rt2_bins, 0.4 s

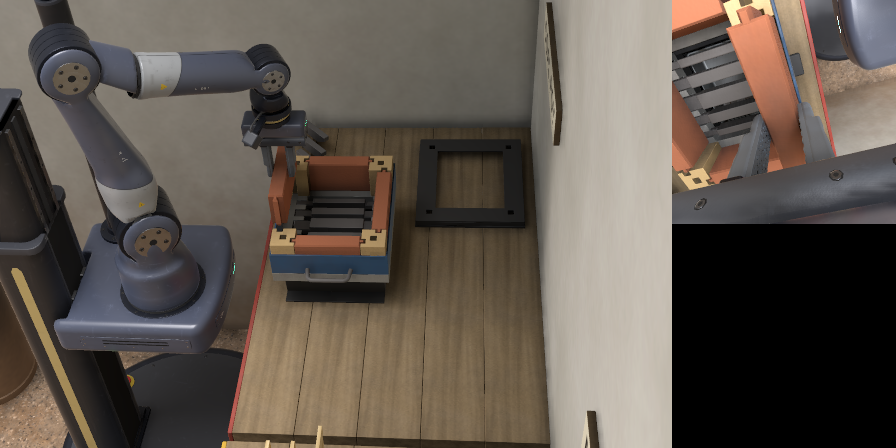R 292 132 238, 0 0 -100, -100 -2 0, 28. Base. Camera 642 -1259 1465, -13 71 -69, 99 11 -8

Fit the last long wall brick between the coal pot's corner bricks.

0 129 127 124 128 128 126 254 128 128 128
